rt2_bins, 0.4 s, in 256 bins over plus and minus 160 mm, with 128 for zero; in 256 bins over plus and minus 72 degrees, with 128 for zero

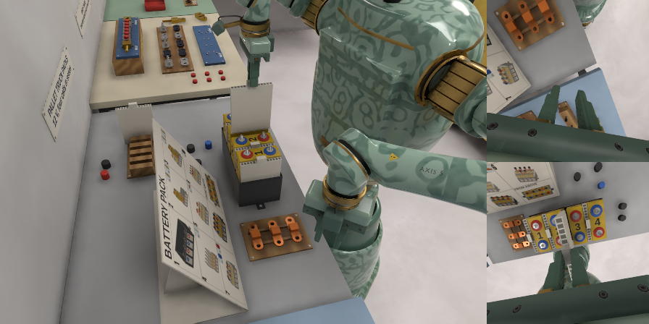R 332 -119 334, 1 1 -100, -18 -98 -1, 11. L 364 301 215, 1 0 -100, -65 76 0, 26. Base. Camera 675 588 772, -30 -67 -68, -91 40 1

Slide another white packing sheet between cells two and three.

0 128 127 73 128 127 128 235 128 128 128 128 128 128 194 128 128 128
